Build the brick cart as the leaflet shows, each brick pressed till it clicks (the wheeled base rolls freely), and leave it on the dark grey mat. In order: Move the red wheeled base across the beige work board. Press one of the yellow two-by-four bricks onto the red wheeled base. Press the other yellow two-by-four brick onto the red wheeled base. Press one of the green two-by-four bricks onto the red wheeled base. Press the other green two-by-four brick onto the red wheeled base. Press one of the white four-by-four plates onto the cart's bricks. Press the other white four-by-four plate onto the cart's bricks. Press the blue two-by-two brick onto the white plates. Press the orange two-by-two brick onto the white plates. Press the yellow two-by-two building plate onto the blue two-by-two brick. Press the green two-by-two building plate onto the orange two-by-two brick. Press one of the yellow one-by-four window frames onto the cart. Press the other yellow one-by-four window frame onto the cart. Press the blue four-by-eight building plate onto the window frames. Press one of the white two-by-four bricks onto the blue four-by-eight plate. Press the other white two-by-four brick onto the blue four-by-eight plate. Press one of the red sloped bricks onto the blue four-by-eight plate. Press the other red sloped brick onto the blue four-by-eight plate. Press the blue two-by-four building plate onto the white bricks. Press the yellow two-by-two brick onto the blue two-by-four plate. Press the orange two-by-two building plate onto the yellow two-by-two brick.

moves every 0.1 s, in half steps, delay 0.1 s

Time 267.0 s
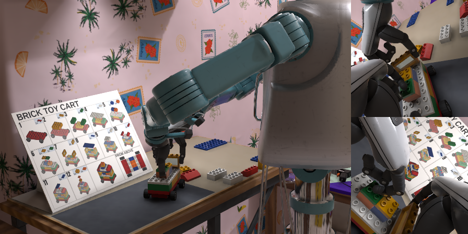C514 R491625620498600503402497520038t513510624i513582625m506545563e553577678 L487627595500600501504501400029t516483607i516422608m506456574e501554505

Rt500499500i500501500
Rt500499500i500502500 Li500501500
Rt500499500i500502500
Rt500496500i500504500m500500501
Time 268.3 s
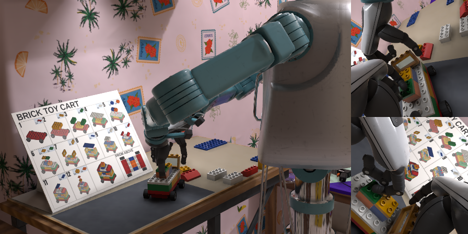C514 R491625620498600503402497520050t515502624i515591625m506544573e553577678 L487627595500600501504501400028t516483607i516424608m506456574e500554505

R498474499
R500468500
R499470502
R499482502
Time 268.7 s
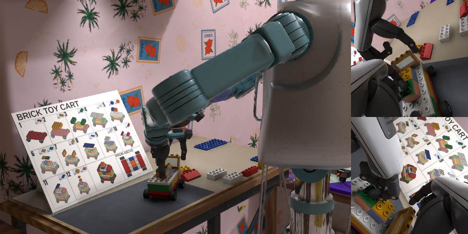C514 R491621620498600503402497520050t515502624i515591625m506544574e552576678 L487627595500600501504501400028t516483607i516424608m506456574e500554505

R500494500
hold
hold
R502512504497506498500
R505522507494510495500
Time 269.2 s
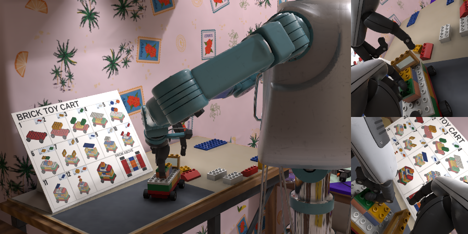C514 R491618620498600503402497520050t515502624i515591625m506544574e552575678 L487627595500600501504501400028t516483607i516424608m506456574e500554505

R505524507495508496500
R500518503
R500510500
hold
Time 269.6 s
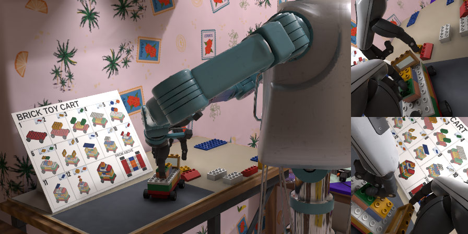C514 R491622621500600500403500525050t515502624i515591625m506544574e553577678 L487627595500600501504501400028t516483607i516424608m506456574e500554505

hold
hold
Rt500505500i500494500 Li500499500
hold
Rt500505500i500494500
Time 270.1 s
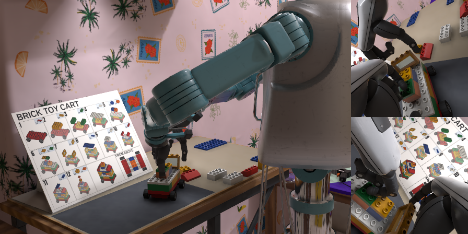C514 R492623621500600500403500525049t515503624i515590625m506544574e553578678 L487627595500600501504501400028t516483607i516424608m506456574e500554505

Rt500505500i500494500
Rt500505500i500499500
hold
Rt500506500i501492500
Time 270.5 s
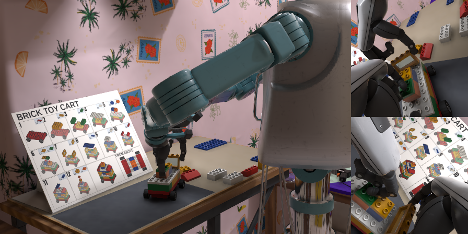C514 R491623621500600500403500525041t515508624i515584625m506544574e553578678 L487627595500600501504501400028t516483607i516423607m506456574e500554505

Rt501520498i502477497m500500497 Li500501500
Rt502533494i503464493
Rt503538491i504461490m500500497
Rt503539491i504461490m500500497
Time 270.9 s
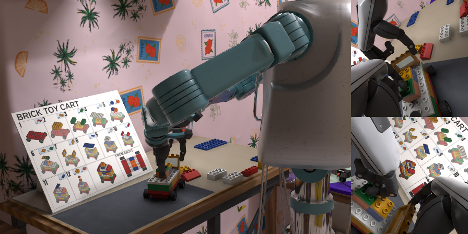C514 R491623621500600500403500525038t515510624i515582625m506544572e553578678 L487627595500600501504501400028t516483607i516424607m506456574e500554505

Rm500500497
Rm500500497
Rm500500497
hold
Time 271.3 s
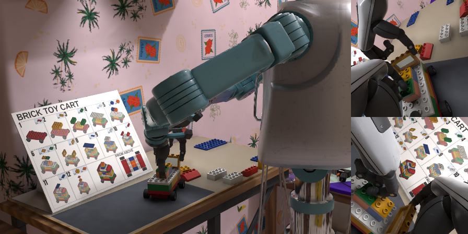C514 R492623621500600500403500525037t516510625i513582625m506544568e553578678 L487627595500600501504501400028t516483607i516424607m506456574e500554505

Rt502539490m500500497
R500494500
R500488500m500500497
hold
R500496500
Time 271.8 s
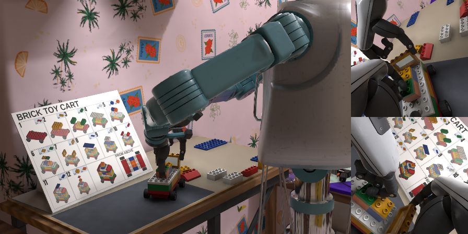C514 R492622621500600500403500525037t516511625i513582625m506544565e553577678 L487627595500600501504501400028t516483607i516424607m506456574e500554505

Rt501538490i507460489m500501498
hold
hold
R496498492515498494500
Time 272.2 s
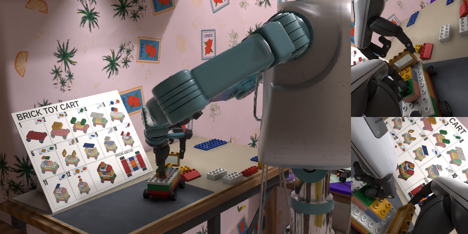C514 R492621621500600500403500525037t514511624i517583625m506545563e553577678 L487627595500600501504501400028t516483607i516424607m506456574e500554505

R495498483527498488500
R496498486520498490500t506538491e471480462 Li500499501
hold
R500500503501500498500t508538491
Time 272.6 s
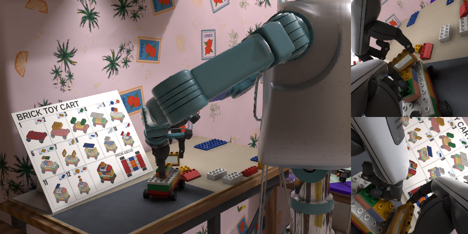C514 R491621619506599513403503524037t512511624i519582626m506545562e549574672 L487627595500600501504501400028t516483607i516424607m506456574e500554505

hold
L498502499
hold
R500500500
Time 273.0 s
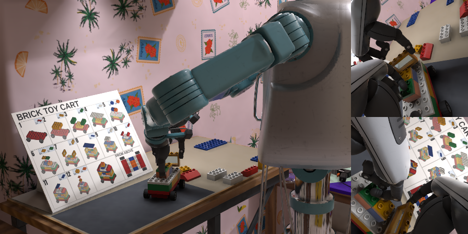C514 R491621619507599513403503524038t515511624i519582626m506545562e548574672 L487627595500600501504501400028t516483607i516423608m506456574e500554505

Li499500500
Rt506539491
hold
hold
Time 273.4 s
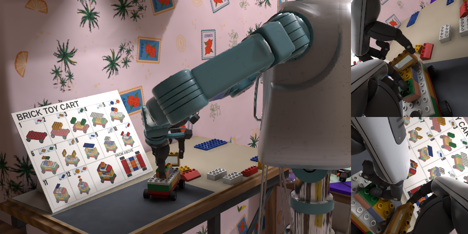C514 R491621619506599513403503524038t515511624i519582626m506545562e548574672 L487627595500600501504501400028t516483607i516424608m506456574e500554505

hold
L500504500
Rt505539491i500461489 L500506500
L500506500i500499500
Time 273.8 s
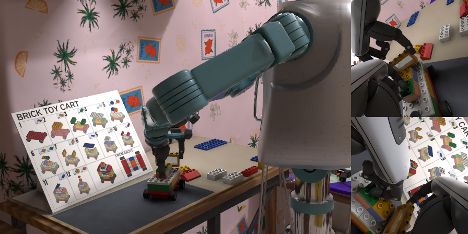C514 R491621619506599513403503524038t517511624i519582626m506545562e548574672 L487627595500600501504501400028t516483607i516424607m506456574e500554505

hold
hold
hold
R500500503502512504500t499539490i506462490
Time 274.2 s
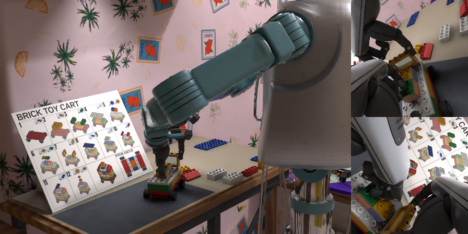C514 R491621619506599513403503524037t521511625i513582625m506545562e548574672 L487627596500600502504502400028t516483607i516424607m506456574e501554505

R501500506505520507500e493496487
R502504501505516504500e490490490 Li499499502
R500508500t498538491
R501508498e497494500
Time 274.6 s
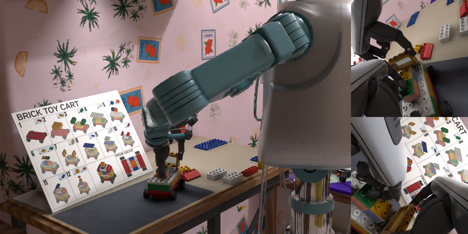C514 R491621620505599515406500534037t520511625i513582625m506545562e547573670 L487627596500600502504502400028t516483607i516424607m506456574e500554505

R500506500
R499504502t498538490
R499506502
R499512502
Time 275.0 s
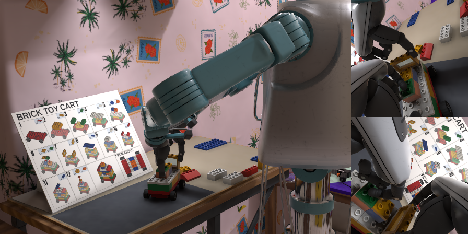C514 R491622620505599515406500534038t519511625i513582625m506545562e547572670 L487627596500600502504502400028t516483607i516424607m506456574e501554505

R499520502
R500526503
R502528501t501538491i507461490
R503528502t503539491
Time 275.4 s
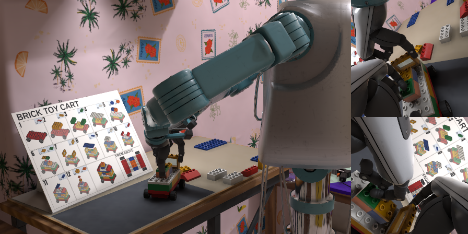C514 R491623620505599515406499534038t515510624i513582625m506545562e547573669 L487627596499600502504502400028t516483607i516423608m506456574e500554505

R503526505
R502506504
R502492501
R500490500
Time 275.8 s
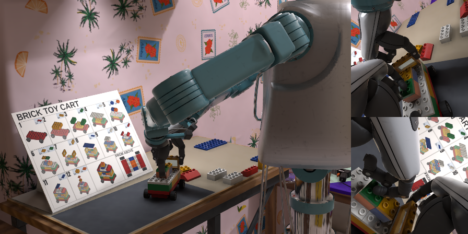C514 R491625620505599515406500534037t513511624i520582626m506545562e547574669 L487627596500600502504502400028t516483607i516424607m506456574e500554505

Rt506538491i500461489
hold
hold
hold
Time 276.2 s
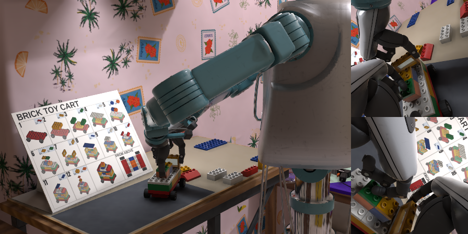C514 R491624620505599515406500534038t514511624i519582626m506545562e547573669 L487627596500600502504502400028t516483607i516424607m506456574e501554505

Rt507539491
hold
R499500502
R500502503 Li499498502
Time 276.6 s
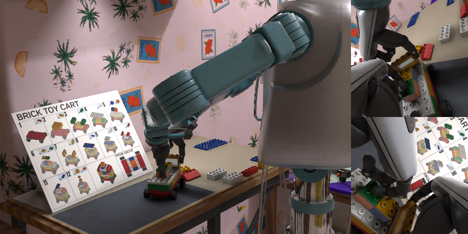C514 R491624620505599515406500534038t515511624i519582626m506545562e547573669 L487627596499600502504502400028t516483607i516424607m506456574e501554505

Rt508539491
R499500502
hold
hold
